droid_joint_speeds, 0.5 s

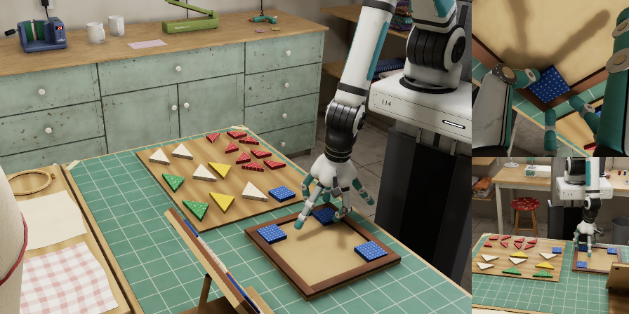R joints -2 30 130 -15 23 121, 439 -14 44, -3 -10 -99, -25 -96 11, 59, tips 0 -37 147, 109 -36 133, 22 30 147, -22 30 147, -106 -34 136. Torso joints 767. Base. Camera 1314 585 727, -61 -64 -47, -73 69 1

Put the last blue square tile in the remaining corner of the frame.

[0.58, -0.15, -0.02, 0.31, 0.07, -0.96, 0.57, 0.000, -0.006, -0.001, 0.009, -0.003, -0.009, 0.003, 0.003, 0.000, -0.003, 0.003, 0.000, -0.005, -0.001, -0.005, 0.000, 0.000, 0.000, 0.000]
